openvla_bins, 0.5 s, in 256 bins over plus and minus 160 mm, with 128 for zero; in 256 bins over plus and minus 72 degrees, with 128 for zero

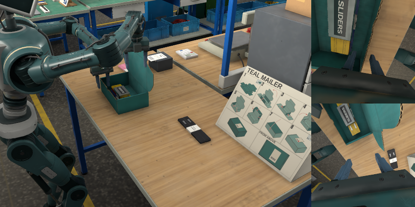R -86 -172 1382, 0 86 52, 96 -14 23, 70. L -276 -99 1641, 2 85 52, -89 25 -38, 40. Base. Camera 849, -1 -85 -53

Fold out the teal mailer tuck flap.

161 89 166 128 113 118 162 128 128 128 128 128 128 93 128 128 128
